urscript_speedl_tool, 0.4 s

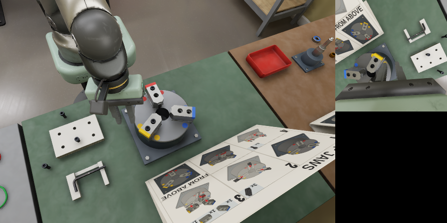R -64 464 205, 13 97 -22, -99 12 -6, 22. Base. Camera 618, 8 89 44, 100 -9 0

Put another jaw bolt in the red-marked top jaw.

speedl(in_tool([0.003, 0.271, 0.062, -0.13, -0.12, -0.64]), a=5)
rq_move(203)
set_base([0.000, 0.000, 0.000])
